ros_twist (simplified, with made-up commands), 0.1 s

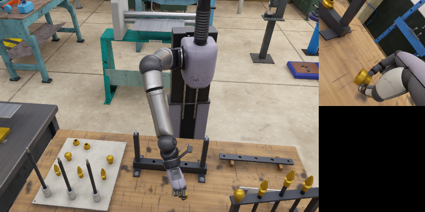R 642 -155 68, 9 12 -99, 98 14 11, 8, tips 12 25 104, 13 54 105, 6 38 52, -8 35 47. Base. Camera 1177 -276 906, -79 6 -61, 7 100 0

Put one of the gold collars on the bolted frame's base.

twist: {linear: {x: -0.076, y: -0.034, z: 0.030}, angular: {x: -0.64, y: -0.19, z: 0.05}}
gripper: {position: 0.000}
thumb: {thumb_x: 0.000, thumb_y: 0.000, thumb_z: 0.000}
index: {index_x: 0.000, index_y: 0.000, index_z: 0.000}
middle: {middle_x: 0.000, middle_y: 0.000, middle_z: 0.000}
ring: {ring_x: 0.000, ring_y: 0.000, ring_z: 0.000}
cmd_vel: {linear: {x: 0.000, y: 0.000}, angular: {z: 0.00}}
